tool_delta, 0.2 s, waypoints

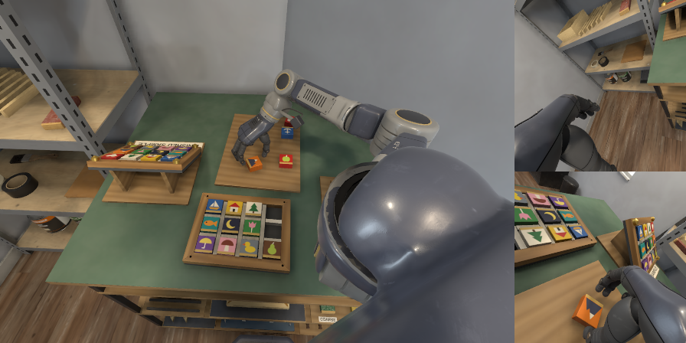R -12 539 528, 0 100 0, -93 0 -37, 56, tips 15 11 124, 24 82 125, 6 83 125, -10 40 66, -21 39 60. L -481 386 -60, 0 100 0, 68 0 -73, 96, tips 15 12 123, 21 -106 124, 4 -106 125, -13 -107 122, -28 -104 102. Base. Head -43 49. Camera 590, 0 76 66, 100 0 0

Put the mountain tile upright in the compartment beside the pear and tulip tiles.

R501500518500500500489t500505500i500495500m500495500r500500500l501500500 L500500500500500500500 B500500500 E501500
